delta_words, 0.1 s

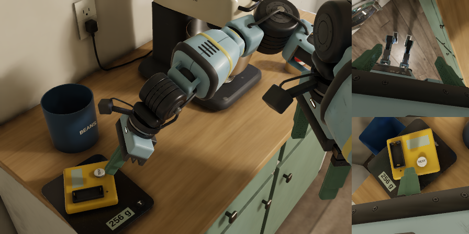R -140 633 573, -55 82 -14, -25 0 97, 0. L 200 420 398, 0 100 0, -9 0 100, 110. Camera 723, 0 65 76, 100 0 0

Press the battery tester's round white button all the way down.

R left 25 down 2 away 16 tipaway 0 L right 0
